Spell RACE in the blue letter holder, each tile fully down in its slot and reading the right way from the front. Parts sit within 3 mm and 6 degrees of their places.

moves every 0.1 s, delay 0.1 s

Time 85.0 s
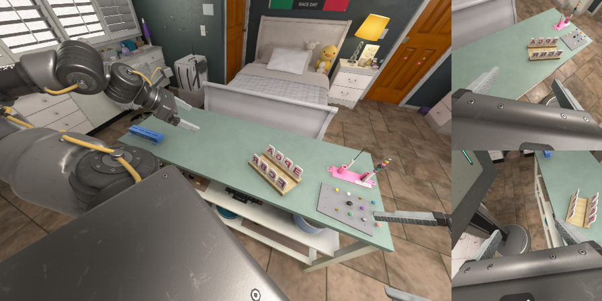C546 R568579266432564535540492592110e642560191 L472580364567568529533508406110e372533310

hold
B500500502
B500500508
B500500516
B500500524
L499500500 B500500532
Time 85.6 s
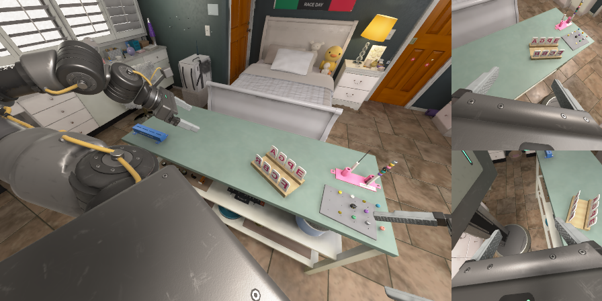C546 R568579266432564535540492592110e642560191 L472580364567568529533508406110e372533310

L498500500 B500500539
B500500546
B500500552
B500500558
R499500501 B500500564
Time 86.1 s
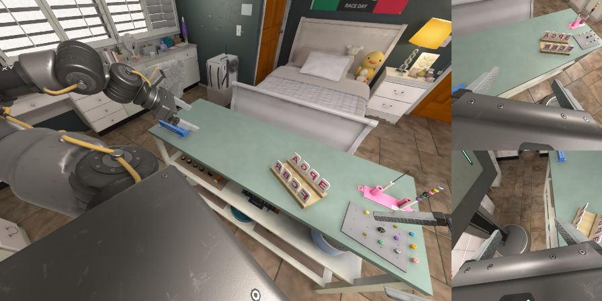C546 R567579266432564535539492592110e642560187 L472580364567568529533508406110e374533313

L499500500 B500500568
B500500572
B500500577
B500500580
B500500581
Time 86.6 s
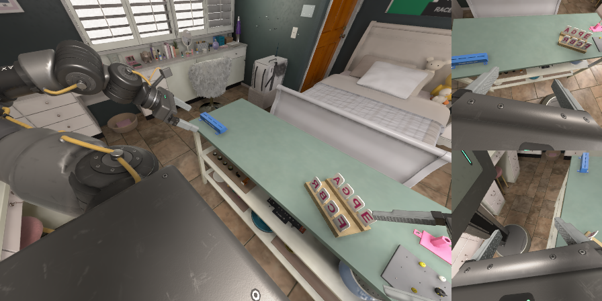C546 R567579267432564535539492592110e642560191 L471580364567568529533508406110e372533310

B500500582
B500500583
B500500583
B500500583
B500500581
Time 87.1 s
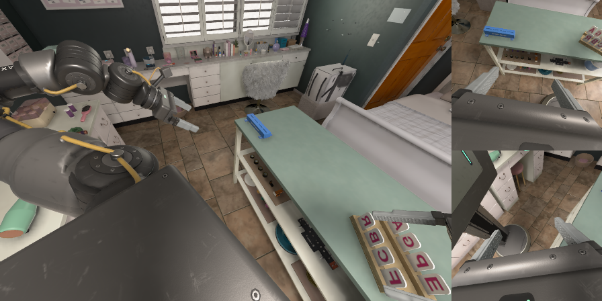C546 R567579267432564535539492592110e642560191 L472580364567568529533508406110e372533310

B500500578
B500500575
B500500572
B500500568
B500500562
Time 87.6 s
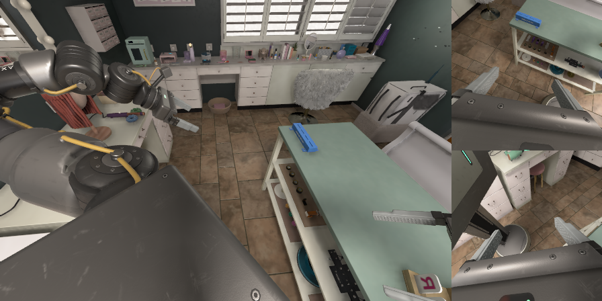C546 R567579267432564535539492592110e642560191 L472580364567568529533508406110e372533310

B500500556
B500500551
B500500544
R501500499 L501500499 B500500537
B500500530
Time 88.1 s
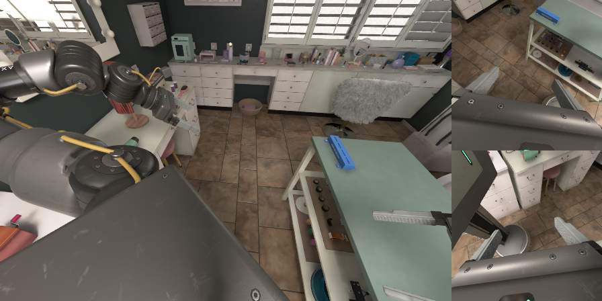C546 R567579266432564535539492592110e643560191 L472580364567568529534507406110e372533310

L501500500 B500500522
B500500514
L502499500 B500500506
B505500501
L501500500 B516500500
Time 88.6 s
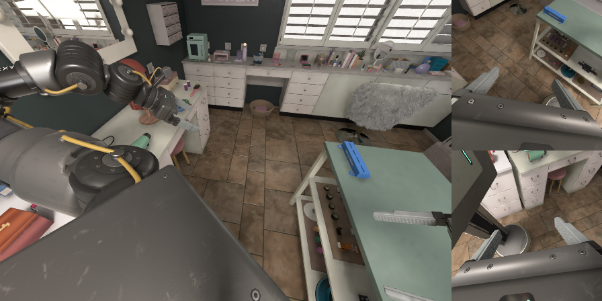C546 R568579266432564535539492592110e643560192 L472580364567568529533508406110e373533311

R502500500 B529500500
B542500499
R504502504 L504502504 B551500499
B558500500
B562500500
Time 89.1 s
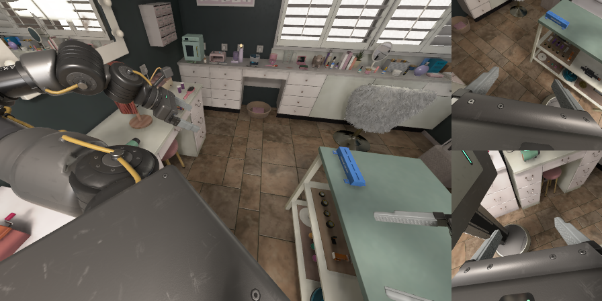C546 R567579266432564535540492591110e642560191 L472580364567568529533508406110e372533310

B562500500
B560500499
B554500500
B546500500
B536500500
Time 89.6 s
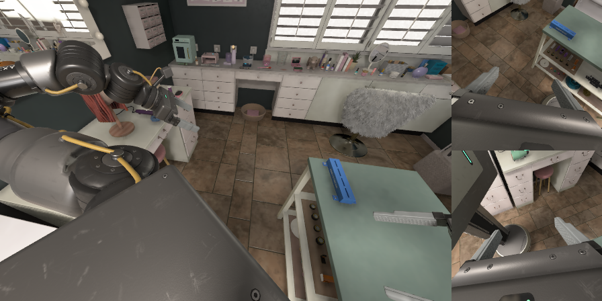C546 R567580266432564535539492592110e642560190 L472580364567568529533507406110e371533310

B523500500
B511500499
B502500496
B499500490
B499500482
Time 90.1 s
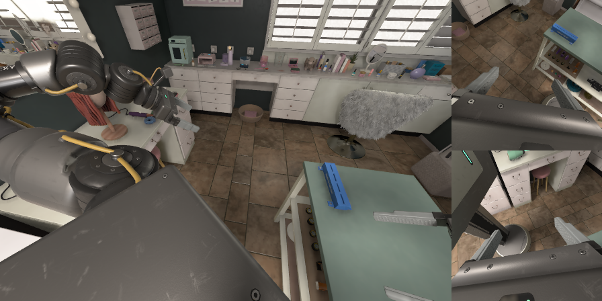C546 R568579266432564535539492592110e643560191 L472580364567568529534508406110e373533311

B500500474
L503500501 B500500466
R502500500 B500500459
B500500453
L500500499 B500500447
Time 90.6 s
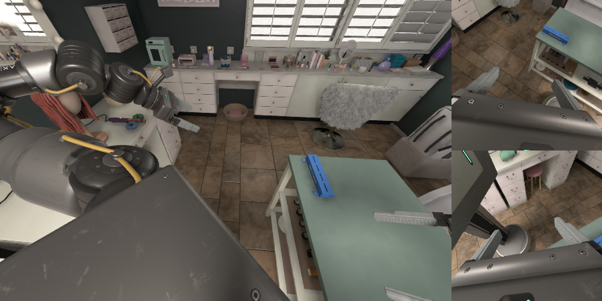C546 R568579266432564535539492592110e643560191 L472580364567568529533507406110e372533310

R500500499 L501500500 B500500441
B500500435
B500500431
B500500427
B500500422
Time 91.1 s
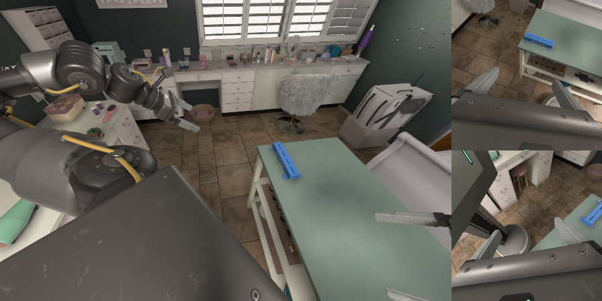C546 R568579266432564535540492592110e642560191 L472580364567568529533507406110e372533311

R500500499 B500500420
B500500418
L501500500 B500500417
B500500416
B500500416
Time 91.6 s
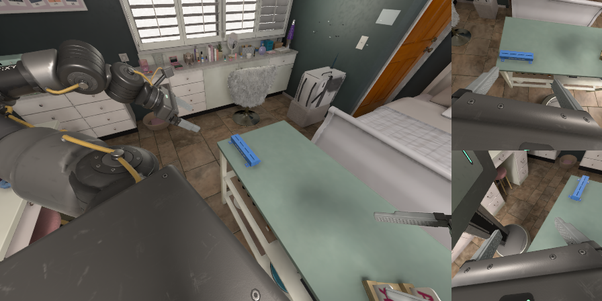C546 R568579266432564535540492592110e643560195 L473580364567568529533507406110e370533307

B500500417
B500500420
B500500422
B500500426
B500500430
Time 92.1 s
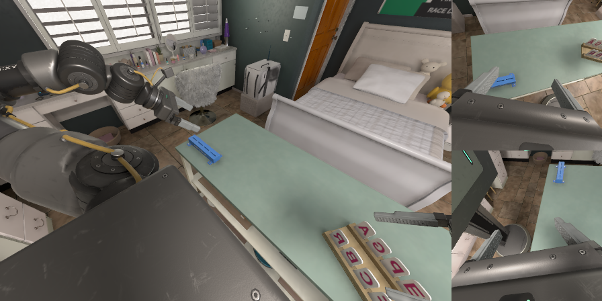C546 R568579266432564535540492592110e643560195 L473580364567568529533508406110e370533308

B500500433
B500500438
L499500499 B500500445
B500500451
B500500458
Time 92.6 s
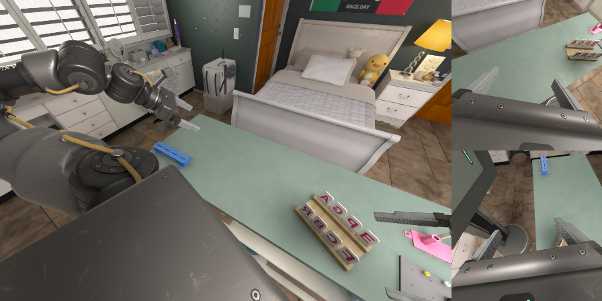C546 R568579266432564535540492592110e643560193 L472580364567568529533508406110e371533309

B500500465
R499500501 L499499500 B500500472
B500500479
B500500488
L499500500 B500500495
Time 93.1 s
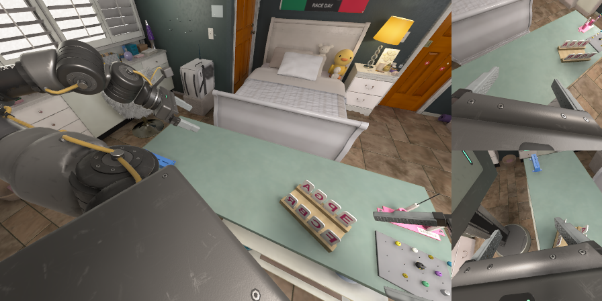C546 R567579266432564535540492592110e642560191 L472580364567568529533508406110e372533311

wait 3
L500500500
hold
hold
R500498500 L500498500
R500494500e500494500 L500494500e500494500
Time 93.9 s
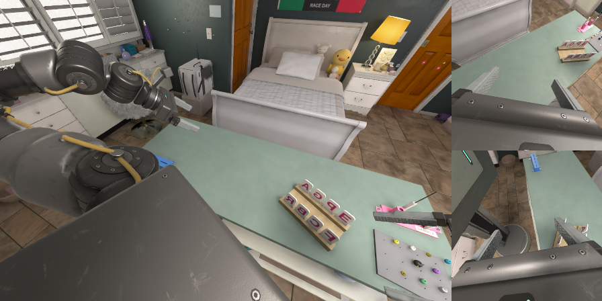C546 R568579266432564535539492592110e643560191 L472580364567568529533508406110e372533310

R500487500e500487500 L500487500e500486500
R500481500e500481500 L500481499e500481500
R500476499e500477500 L500476499e500478500
R500473499e500475501 L500473500e500476500
R500476500e500476500 L500476500e500477500
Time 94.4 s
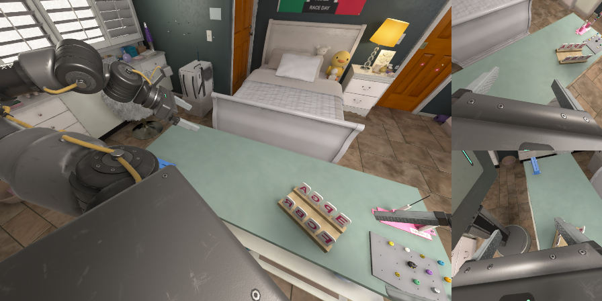C546 R568578266432564535539492592110e643559191 L472578364567568530534508406110e372532310

R500478500e500478500 L500478500e500478500
R500479500e500479500 L500479500e500479500
R500478500e500478500 L500478500e500478500
R500478500e500478500 L500478499e500478500
R500478500e500478500 L500478499e500478500
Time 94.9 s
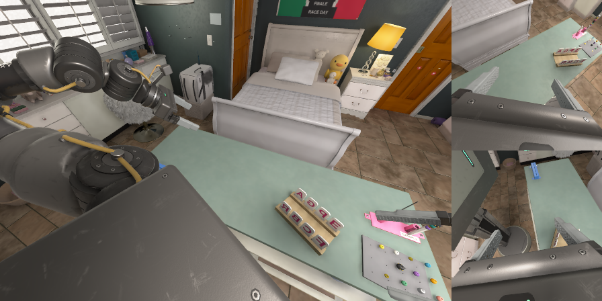C546 R567578266432564535539492592110e643557191 L472578364567568529534508406110e372531310

R500478500e500478500 L500478500e500478500
R500478500e500479500 L500478500e500478500
R500480500e500480500 L500480500e500479500
R500485500e500483499 L500485500e500481501
R500491500e500489499 L500491500e500488501
